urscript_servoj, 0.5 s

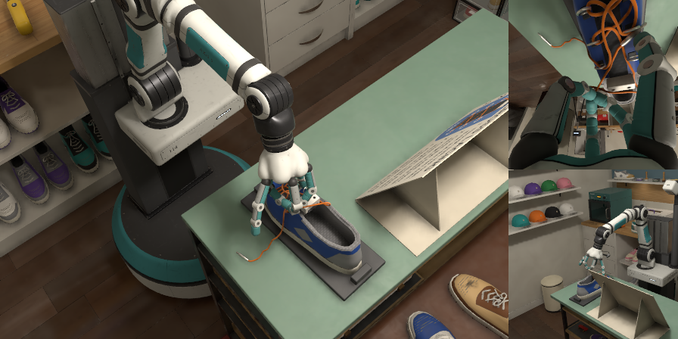R joints -1 7 94 -12 57 -10, 643 -36 145, 39 -17 -91, 90 29 33, 0, tips 0 -6 135, 89 -29 145, 4 4 136, -7 5 134, -89 -29 145. Torso joints 455. Base. Camera 1087 -420 1114, -48 33 -81, 66 75 -8
servoj([-0.0126, 0.1170, 1.6356, -0.2127, 0.9952, -0.1722])
rq_move(255)
set_thumb([0.000, -0.006, 0.135])
set_index([0.089, -0.029, 0.145])
set_middle([0.004, 0.004, 0.136])
set_ring([-0.007, 0.005, 0.134])
set_little([-0.089, -0.029, 0.145])
set_torso([0.455])
set_base([0.000, 0.000, 0.0000])

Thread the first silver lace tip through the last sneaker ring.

servoj([-0.0094, 0.1143, 1.6382, -0.2036, 0.9952, -0.1709])
set_thumb([0.000, 0.005, 0.125])
set_middle([-0.004, -0.005, 0.128])
set_ring([0.001, -0.001, 0.127])
set_base([0.000, 0.000, -0.0003])
